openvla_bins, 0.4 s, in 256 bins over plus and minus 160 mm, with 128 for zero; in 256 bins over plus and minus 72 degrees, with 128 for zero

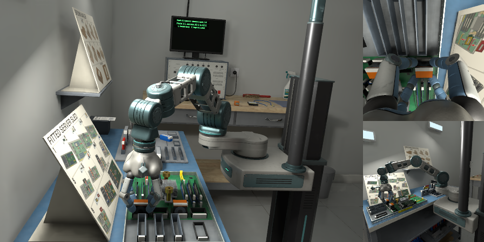R -114 232 935, -8 97 24, -77 -21 61, 45, tips 0 -32 156, 33 0 157, 0 31 157, -31 0 157. Base. Camera 486, 7 -97 -22

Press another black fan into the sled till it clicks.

128 126 127 128 128 128 80 128 128 127 129 128 128 128 131 128 126 128 128 128 128 128
